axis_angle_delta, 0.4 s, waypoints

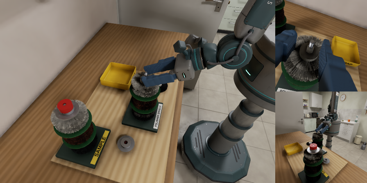R 610 210 1094, 87 -13 -48, -14 -99 2, 44. Camera 604 626 1443, 7 -67 -74, -99 -11 1

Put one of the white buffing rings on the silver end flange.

position: 0.7 0.0 -0.9; rotation: -0.07 -0.67 -0.74 0.2
